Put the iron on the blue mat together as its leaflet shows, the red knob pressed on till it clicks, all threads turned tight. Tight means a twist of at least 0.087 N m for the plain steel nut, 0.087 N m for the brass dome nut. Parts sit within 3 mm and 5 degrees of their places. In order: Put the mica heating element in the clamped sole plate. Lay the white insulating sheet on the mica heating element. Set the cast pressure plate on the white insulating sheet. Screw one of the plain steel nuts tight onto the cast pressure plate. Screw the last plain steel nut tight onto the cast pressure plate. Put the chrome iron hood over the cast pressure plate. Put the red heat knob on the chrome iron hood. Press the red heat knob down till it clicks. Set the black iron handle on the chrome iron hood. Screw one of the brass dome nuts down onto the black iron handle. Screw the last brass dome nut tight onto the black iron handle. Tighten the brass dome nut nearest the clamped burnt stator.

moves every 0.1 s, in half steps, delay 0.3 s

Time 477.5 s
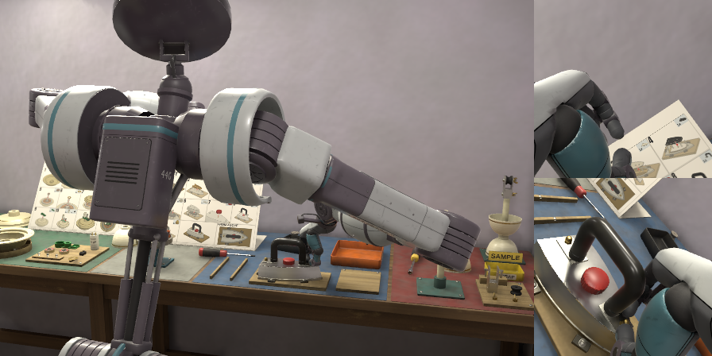C512 R534656668501600500467500595000t524546633i527573636m509554592e600598544 L459586750512593535470537412005t525460634i526423636m509446592e337535665

R500502500500502500500t500499499i500499499
Rt501513494i502489493m500500498
Rt503524487i504479486m500499496
Rt505528482i506474481
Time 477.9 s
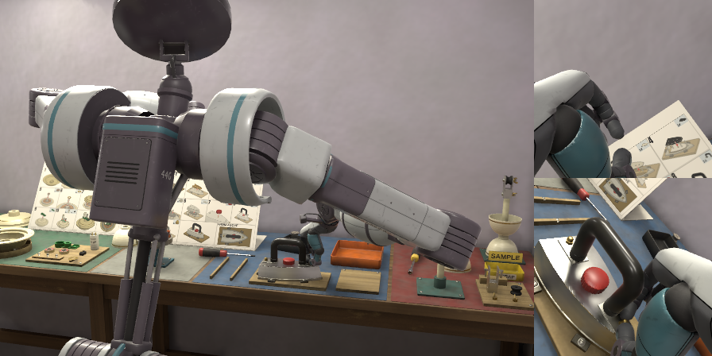C512 R534656668500600500469500595000t524544633i527571636m509554592e600598544 L459586750512593535470537412005t525460634i526423636m509446592e337535665

R500500500500508500500t504524485i505477484m500500496
R498500499500522500500t504525485i505475483m500500496
R499500498500530500500t505527483i506473481m500500496
R499500498502530499500t505529481i506472479m500500496
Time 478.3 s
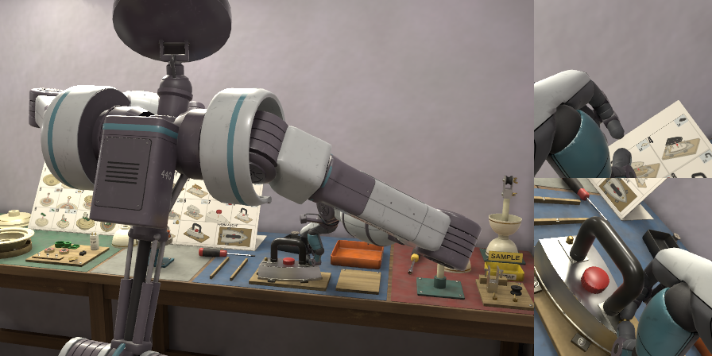C512 R534656668500600500473500596000t524547633i527571635m509554588e600598543 L459586750512593535470537412005t525460634i526423636m509446592e337535665

R500500500501530498500m500500496
R500500500500532500500m500500496e490516505
R500500500500524500500
Rm500501497
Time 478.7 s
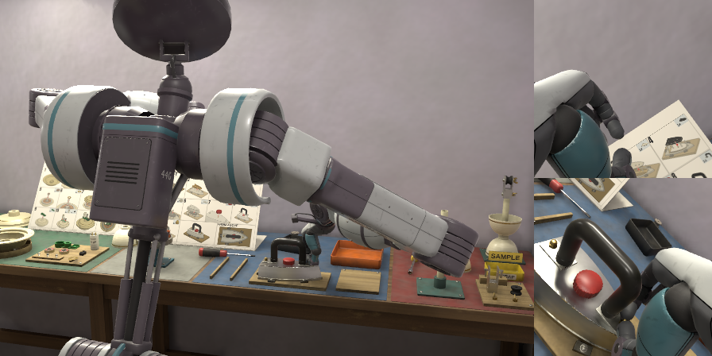C512 R534656668500600500493500600000t524547633i527571636m509554583e598602543 L459586750512593535470537412005t525460634i526423636m509446592e337535665

hold
Rt504525484i505475482m500501498
Rt504522487i505478485m500501497
Rt503518489i504481488m500501497
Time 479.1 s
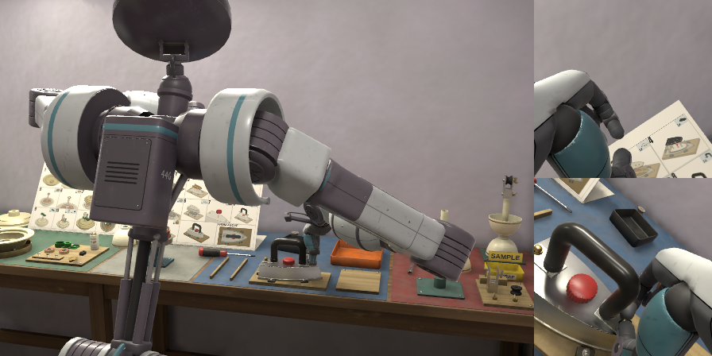C512 R534656667500600500503500600000t524547633i527571636m509555579e597604543 L459586750512593535470537412005t525460634i526423636m509446592e337535665

R500502500t502514492i503485491
R500504500t502513492i503486491m500501500
Rt502515492i503484491
Rt503518490i502482489m500500502
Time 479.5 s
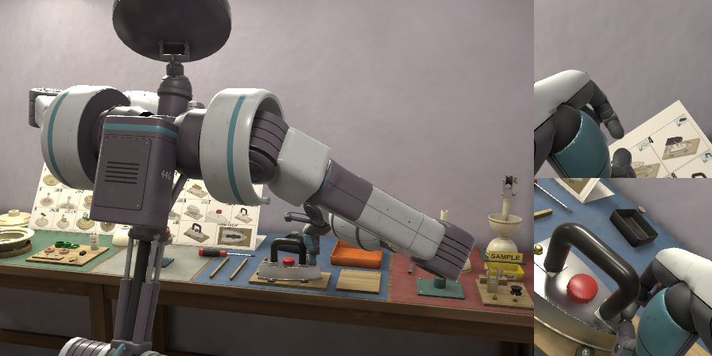C512 R534656667500600500503500600000t524547633i528571636m509556576e597604543 L459586750512593535470537412005t525460634i526423636m509446592e337535665

Rt504521488i504479487
Rt504523485i503477484
Rt505527482i505474480
Rt506529481i507472479
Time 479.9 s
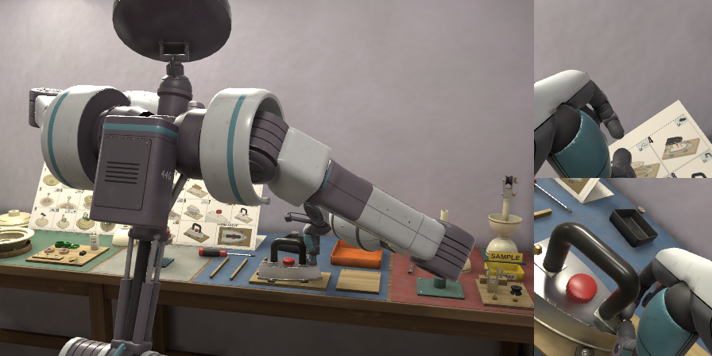C512 R534656668500600500503500600000t524547633i527571636m509556578e597604543 L459586750512593535470537412005t525460634i526423636m509446592e337535665

R500504500500504500500
R500504500500516500500
R500504500500526500500
R501504498498530499500
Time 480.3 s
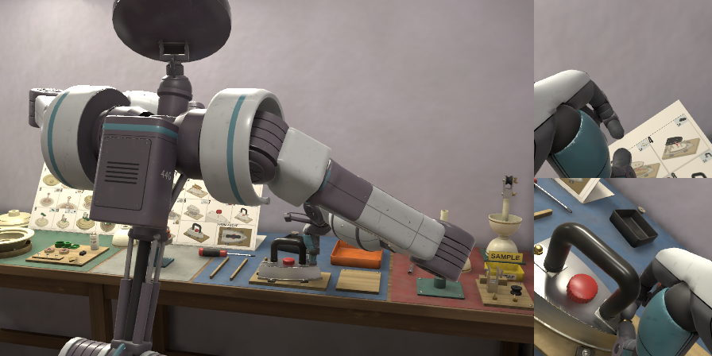C512 R534656667500600500506500600000t524547633i527571636m509556578e596604543 L459586750512593535470537412005t525460634i526423636m509446592e337535665

R500504500498532499500
R500504500500532500500
R500504500500530500500
R500504500501518498500
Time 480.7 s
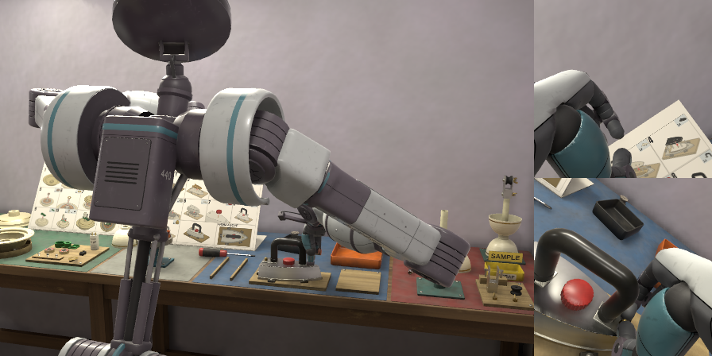C512 R534656667500600500525500597000t524547633i527571636m509556578e593609545 L459586750512593535470537412005t525460634i526423636m509446592e337535665

hold
hold
R500502500498514499500
R500502500498526499500e485514516
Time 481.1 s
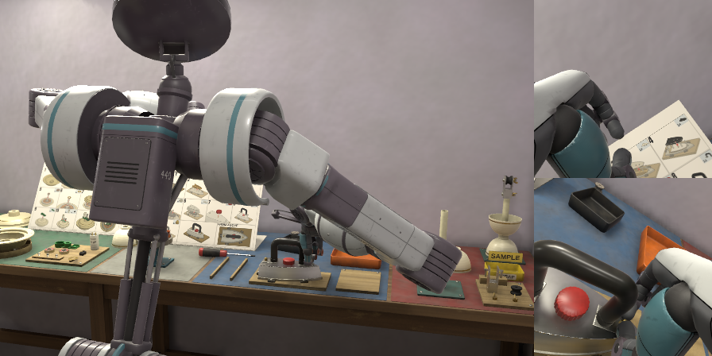C512 R534656667500600501538499592000t524547633i527571636m509556578e591612547 L459586750512593535470537412005t525460634i526423636m509446592e337535665

R500502500500530500500
R500502500500532500500
R501502498500532500500
R500502500500530500500
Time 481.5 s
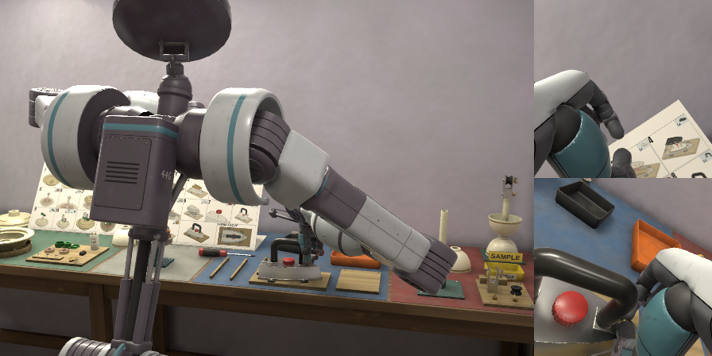C512 R534656667500600500552500586000t524547633i527571636m509556578e588614549 L459586750512593535470537412005t525460634i526423636m509446592e337535665

R500502500500518500500t505527482i507473480
Rt504524484i505476483m500500499
R500502500499502498500
Rt504522486i505478485
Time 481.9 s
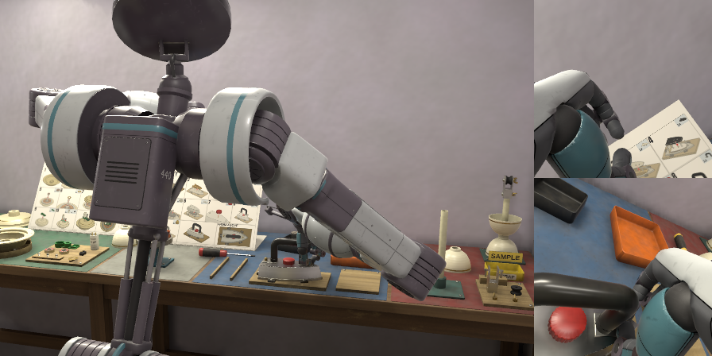C512 R534656667500600500568500574000t524547633i527571636m509556578e583619553 L459586750512593535470537412005t525460634i526423636m509446592e337535665

R500502500500500500500t503518489i504481488m500501499
Rt502516490i503483489
Rt503519488i504480487m500500501
Rt502516491i503484490
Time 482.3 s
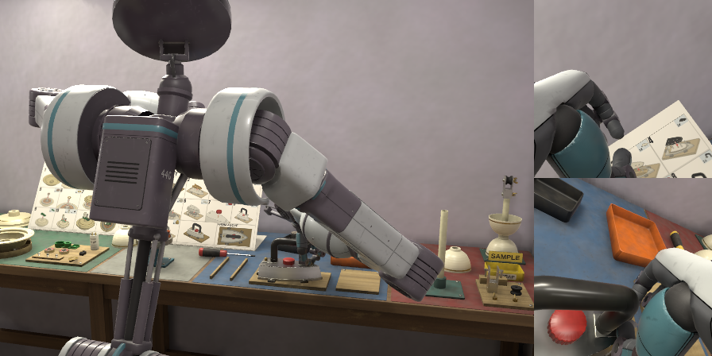C512 R534656667500600500568500573000t524547633i527571636m509556577e583619553 L459586750512593535470537412005t525460634i526423636m509446592e337535665

R500500500500498500500t501506497i501494497m500499500
R500500500500496500500t500499500i498500500m500500499
R499500502500496500500i494502500
R500500500500490500500t500498500
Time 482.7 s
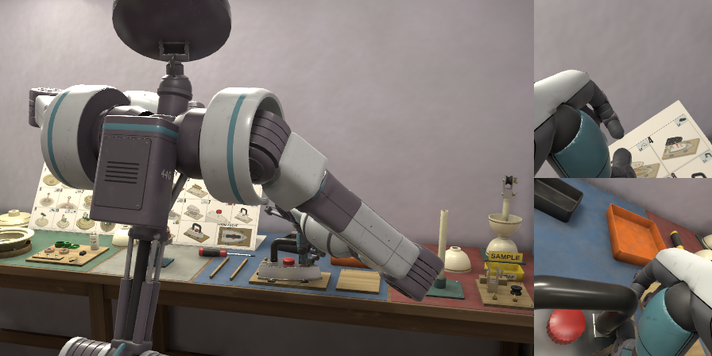C512 R534656667500600500567500574000t524547633i531570636m509556578e583619553 L459586750512593535470537412005t525460634i526423636m509446592e337535665

R502500501499458502500i499502500e537466475
R501500502499426502500t500496500i499504500m500500501
R504500501499412502500t500496500i499505500
R501500502499408502500i499505500e554428464
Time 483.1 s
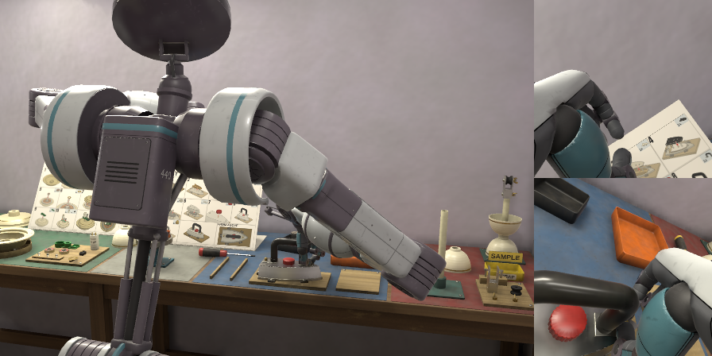C512 R534656667500600500556500583000t524545633i527572636m509556577e587616551 L459586750512593535470537412005t525460634i526423636m509446592e337535665

R501500502501412504500i499504500
R501500504501418504500t500502500i500501500m500498507
R501502502501442504500t500506500i501495500m500498515
R499502502501474504500t500505500
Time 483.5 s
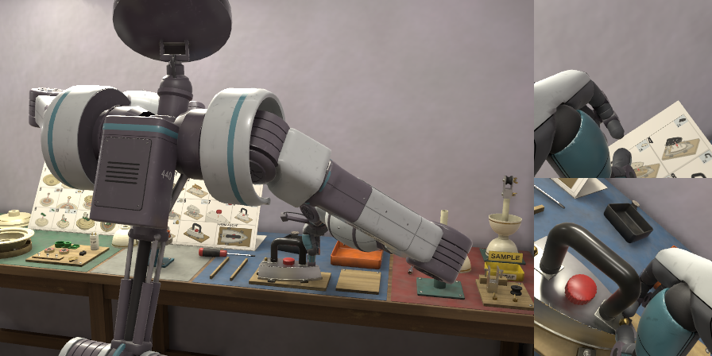C512 R534656667502600499494501600005t524541633i526577636m509556578e597602544 L459586750512593535470537412005t525460634i526423636m509446592e337535665

Rt500504500
Rt500498500i500495500
R500502500500502500500i500495500
Ri500495500
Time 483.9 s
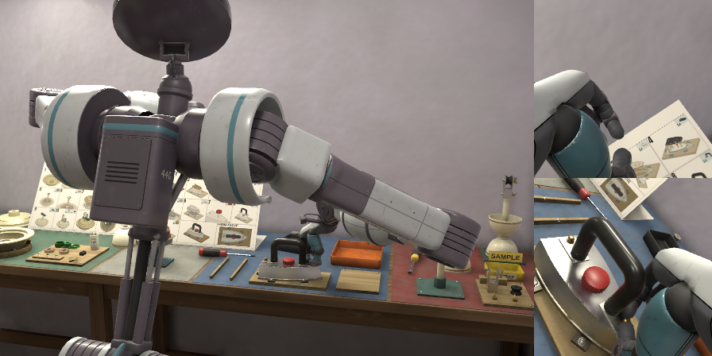C512 R534657668500600500468500595000t524546633i527573636m509554592e600597544 L459586750512593535470537412005t525460634i526423636m509446592e337535665

Rt501508496i501493496m500500499
Rt503520490i504484489m500500496
Rt505529482i506475481
R499500498500510500500t505528482i506474480m500500496
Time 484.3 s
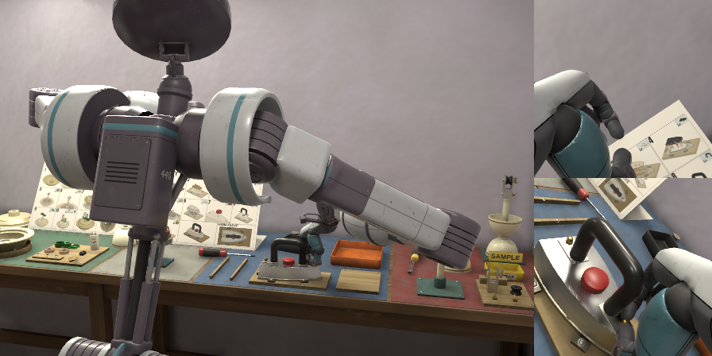C512 R534656668500600500469500595000t524545633i527570636m509554592e600597544 L459586750512593535470537412005t525460634i526423636m509446592e337535665

R501500498500522500500t505529482i506472480m500500496
R501502498500530500500i507472479m500500496
R499502498500532500500m500500496
R499502498500532500500t505528481m500500496
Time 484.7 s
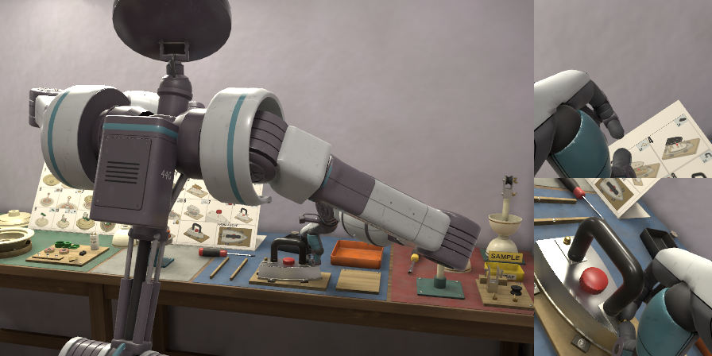C512 R534656668500600500476500597000t524547633i527571636m509554587e599599543 L459586750512593535470537412005t525460634i526423636m509446592e337535665

R501502498501532498500
R501502498501522498500t506528481m500500496e493510504
hold
hold
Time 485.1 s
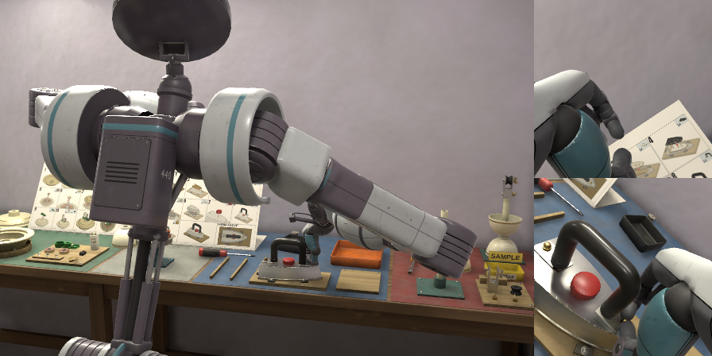C512 R534656668500600500499500600000t523547633i527571636m509554582e597603543 L459586750512593535470537412005t525460634i526423636m509446592e337535665

R500502500498502499500m500501498
hold
hold
R501502498500514500500
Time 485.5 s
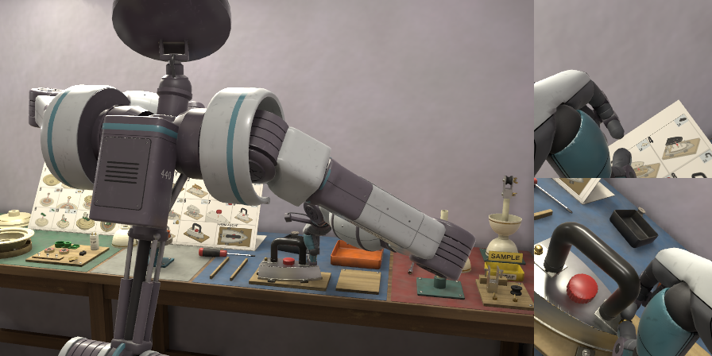C512 R534656668500600500504500600000t523547633i527571636m509555579e597603543 L459586750512593535470537412005t525460634i526423636m509446592e337535665

R501502498500526500500
R501502498500532500500
R501502498500532500500
R501502498501532498500
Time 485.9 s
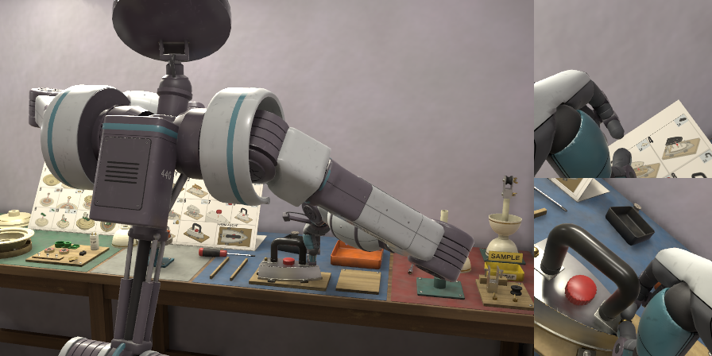C512 R534656667500600500516500599000t523547633i527571636m509555578e595605544 L459586750512593535470537412005t525460634i526423636m509446592e337535665

R501502498501530498500
R501502498498520499500
hold
hold
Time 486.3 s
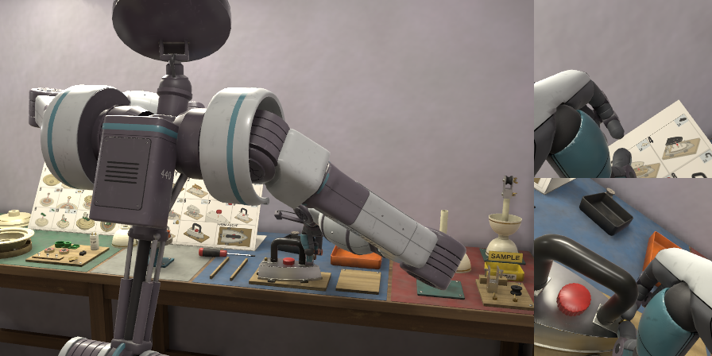C512 R534656667500600501537500593000t523547633i527571636m509555578e591611546 L459586750512593535470537412005t525460634i526423636m509446592e337535665

R501502498500514500500
R501500498500526500500e485516516
R501500498500532500500
R501500498501534498500
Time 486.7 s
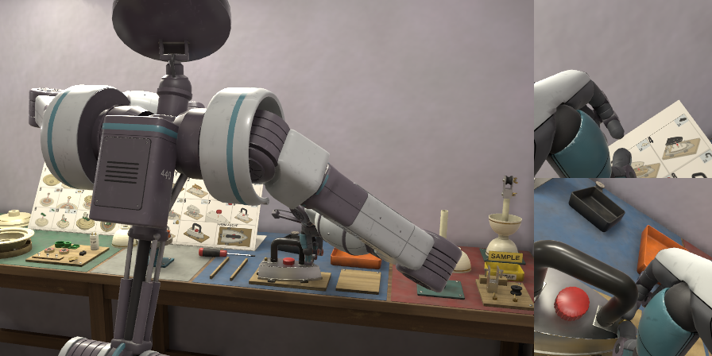C512 R534656667500600500544500590000t523547633i527571636m509555578e590612547 L459586750512593535470537412005t525460634i526423636m509446592e337535665

R501500498501532498500
R501500498500530500500
R501500498498520499500
hold
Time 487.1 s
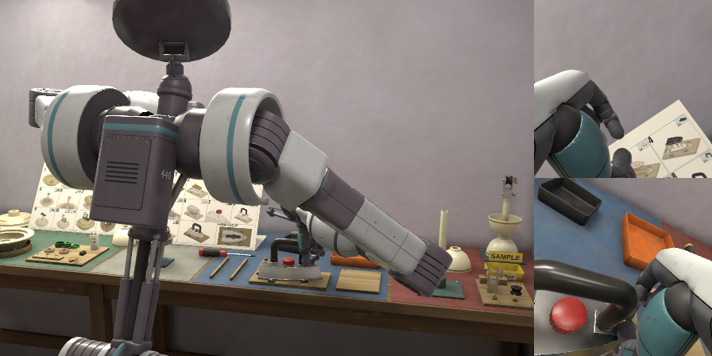C512 R534656667500600500563500577000t523547633i527571636m509555578e585617551 L459586750512593535470537412005t525460634i526423636m509446592e337535665

hold
R502500499500498500500t505522486i505477484
R502498499t502508496i502491496
R502498501500496500500t500499500i500501500e509490498
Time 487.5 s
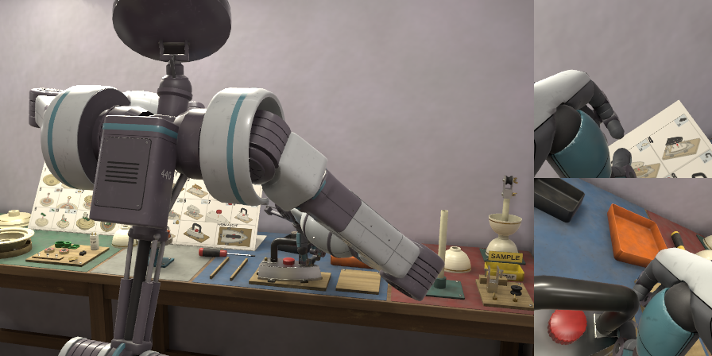C512 R534656667500600500568500574000t523547633i527571636m509555578e583619553 L459586750512593535470537412005t525460634i526423636m509446592e337535665

R500498500500490500500
R502498501500460500500t499499500i499502500
R501502502499426502500t500498500
R501500502499410502500t500496500i500503500e560432451
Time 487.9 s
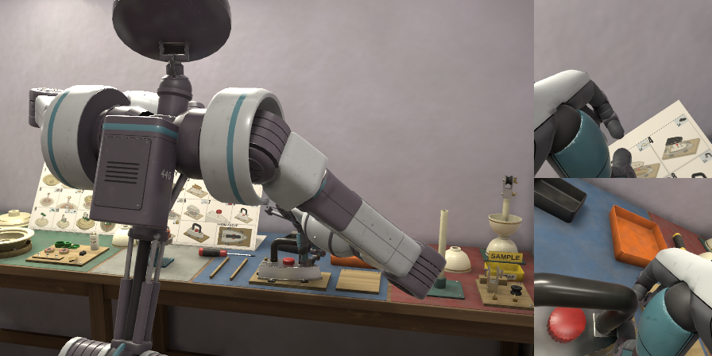C512 R534656667500600500562500579000t524546633i527572636m509555578e585617553 L459586750512593535470537412005t525460634i526423636m509446592e337535665

R501500502501408504500t500494500i499505500
R501500502501412504500t500496500i499505500
R499500502501418504500t501501500i500498499m500499507
R501500504501442504500t501506500i501495500m500499515
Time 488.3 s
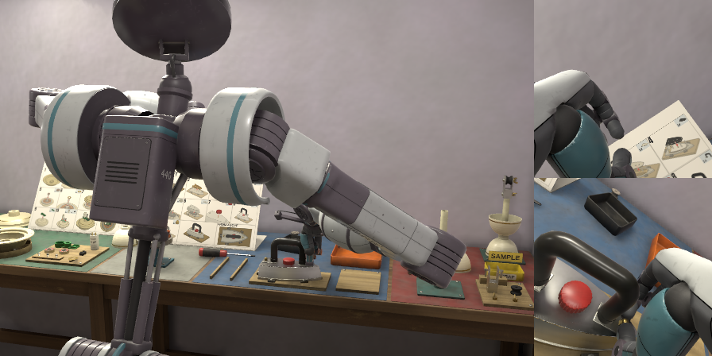C512 R534656667502600499502501600003t523542633i526575636m509555578e595605545 L460586750512593535470537412005t525460634i526423636m509446592e337535665

R501502504501474504500
R500502500t500505500i501495500
Rt500498500i501495500
R498500499500502500500t500499499i500498499
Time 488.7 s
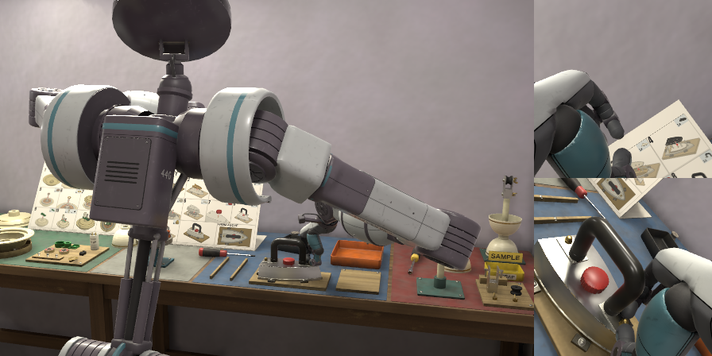C512 R534657668500600500468500595000t524545633i527572636m509554592e600597544 L459586750512593535470537412005t525460634i526423636m509446592e337535665

R500502500500502500500t502511493i502487492m500500497
Rt504523486i505478484m500499496
Rt505528482i507473479
Rm500500496
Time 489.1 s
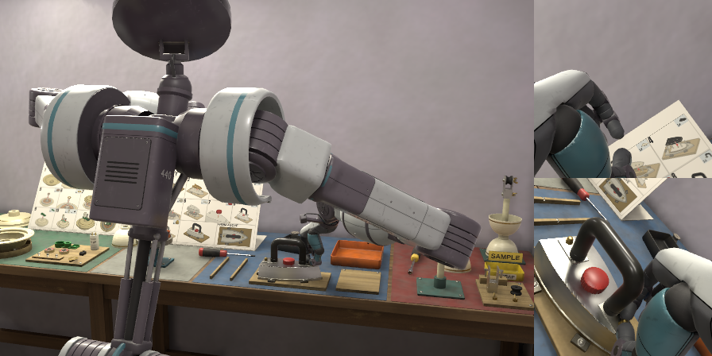C512 R534656668500600500469500595000t524546632i527571636m509554593e600597544 L459586750512593535470537412005t525460634i526423636m509446592e337535665

R501500498500510500500t505528482i507472479m500500496
R501500498500522500500t505528482m500500496
R501500498500530500500m500500496e495512496
R501502498500532500500m500500496
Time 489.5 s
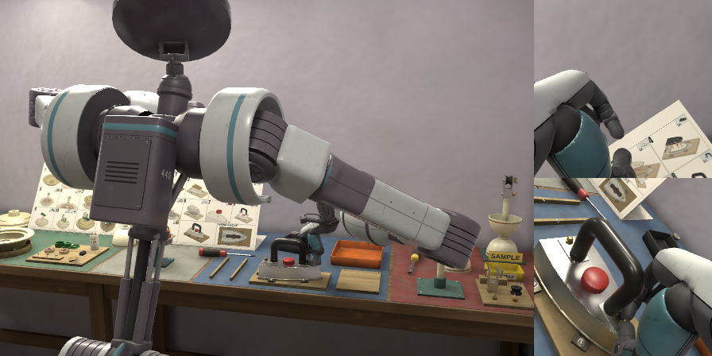C512 R534656668500600500471500596000t524547632i527571636m509554587e600598543 L459586750512593535470537412005t525460634i526423636m509446592e337535665

R501502498501532498500
R501502498501532498500i507471478m500500496
R501502498500524500500
hold
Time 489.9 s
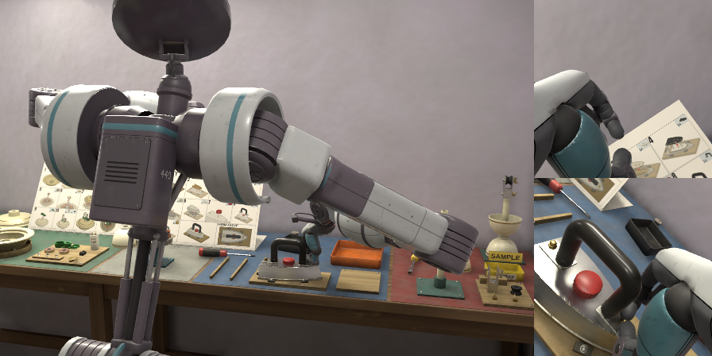C512 R534656668500600500496500600000t524547633i527571636m509554582e598601543 L459586750512593535470537412005t525460634i526423636m509446592e337535665

Rm500502498
hold
hold
R501502498500510500500
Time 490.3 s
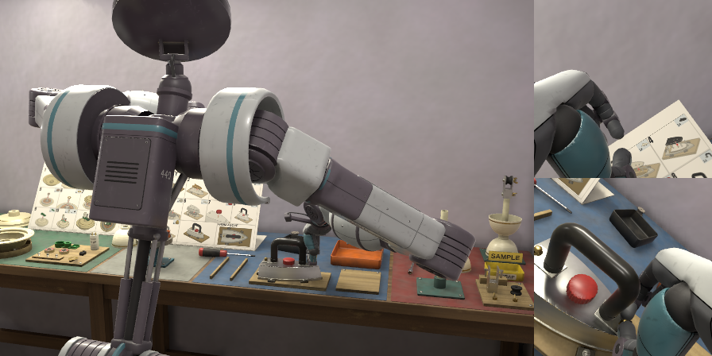C512 R534656668500600500503500600000t523547633i527571636m509556579e597603543 L459586750512593535470537412005t525460634i526423636m509446592e337535665

R501502498500524500500
R501502498498530499500
R501502498498532499500
R501502498500532500500e485520514
R501502498501532498500
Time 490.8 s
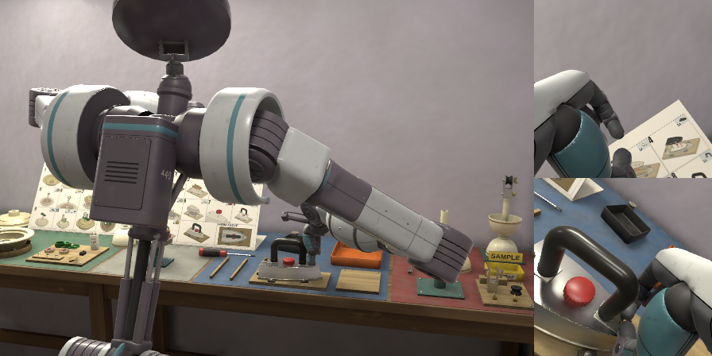C512 R534656667500600500520500598000t523547633i527571636m509556579e595606544 L459586750512593535470537412005t525460634i526423636m509446592e337535665

R501502498501524498500
hold
R502502499
hold
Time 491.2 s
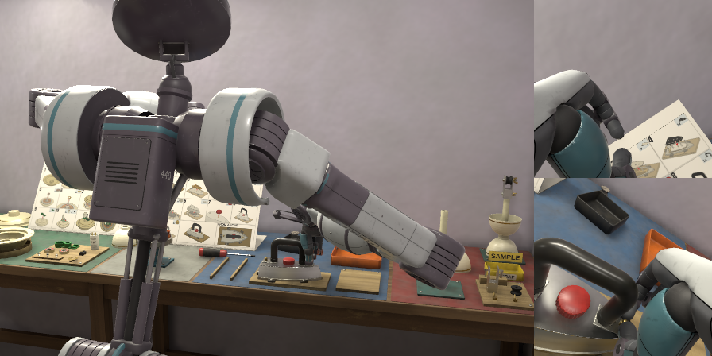C512 R534656667500600501538499593000t522547633i527571637m509556579e592611547 L459586750512593535470537412005t525460634i526423636m509446592e337535665

hold
R502502499498510499500
R502502499498522499500
R501502498500530500500
R501502498500532500500
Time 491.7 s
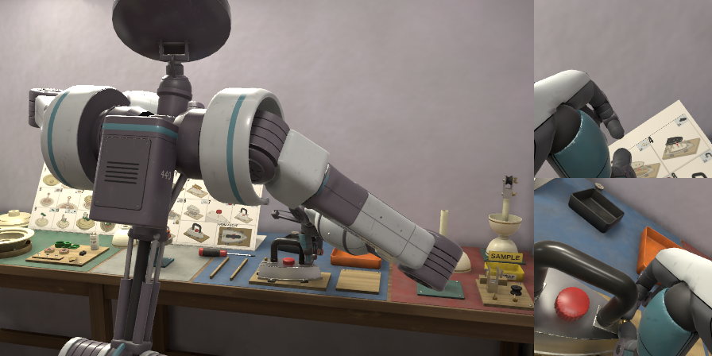C512 R534656667500600500543500590000t522547633i527571637m509556579e591611547 L459586750512593535470537412005t525460634i526423636m509446592e337535665

R501502498498532499500e478520525
R501502498498532499500
R500502500498524499500t508528480
hold
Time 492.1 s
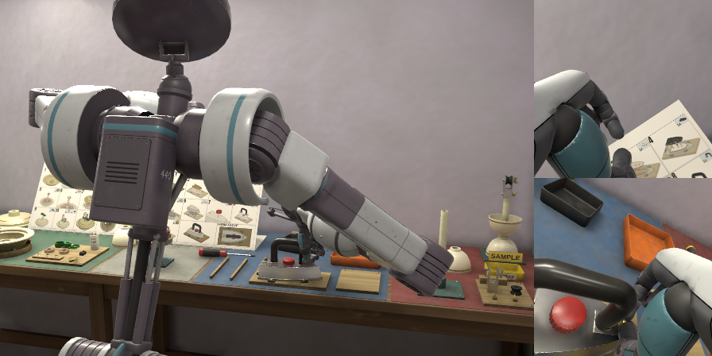C512 R534656667500600500562500578000t522547633i527570636m509556579e586616551 L459586750512593535470537412005t525460634i526423636m509446592e337535665

hold
R500500500500498500500t508526482i506474481
R500500500500496500500t504513493i503487493
R500500500500494500500t500499500i500499500
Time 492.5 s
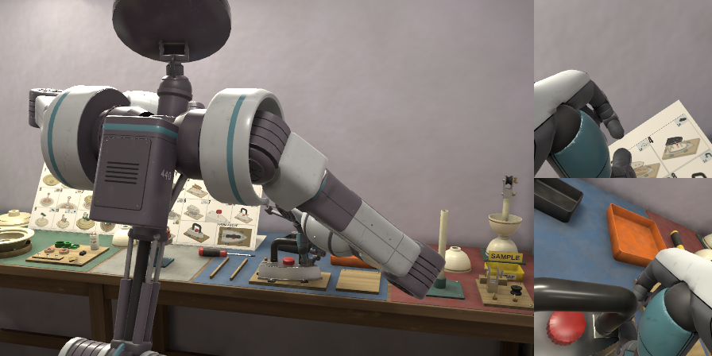C512 R534656667500600500568500573000t521547633i527570636m509556579e584618554 L459586750512593535470537412005t525460634i526423636m509446592e337535665

R500500500500488500500i500501500
R499500502500458500500t499499500
R499500502500426500500t499498500i499502500e554444458
R501500502499412502500t500497500i499502500
